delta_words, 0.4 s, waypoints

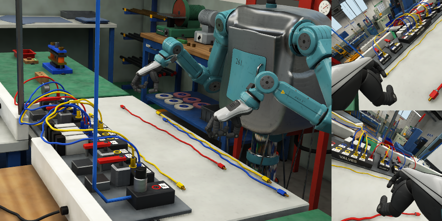R -56 499 1953, 1 98 -19, -100 0 -5, 16, tips 17 25 106, 17 69 107, 7 43 74. L 202 499 1441, -5 99 13, 95 0 30, 16, tips 17 -25 107, 17 -69 108, 7 -43 74. Base. Camera 633, 2 28 96, 100 -6 0

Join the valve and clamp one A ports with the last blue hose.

R right 60 down 59 away 75 tipaway 8 ccw 18 tipleft 1 open 1t500500500i500500500m500500500 L right 137 down 59 near 67 tipnear 6 ccw 7 tipright 2 open 1t500500500i500499500m500500500 B500500500
